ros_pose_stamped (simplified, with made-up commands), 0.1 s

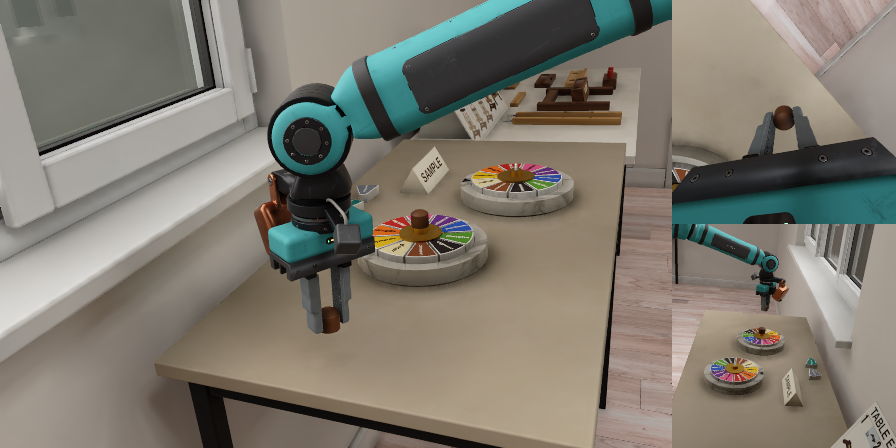R 754 89 61, 4 1 -100, 68 73 3, 26. Camera 551 712 447, 26 -89 -38, -97 -24 -10
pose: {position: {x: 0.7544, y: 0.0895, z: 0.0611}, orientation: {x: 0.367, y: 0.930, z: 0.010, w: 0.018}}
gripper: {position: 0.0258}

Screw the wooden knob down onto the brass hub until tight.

pose: {position: {x: 0.7283, y: 0.0242, z: 0.0904}, orientation: {x: 0.195, y: 0.980, z: 0.008, w: 0.032}}
gripper: {position: 0.0179}
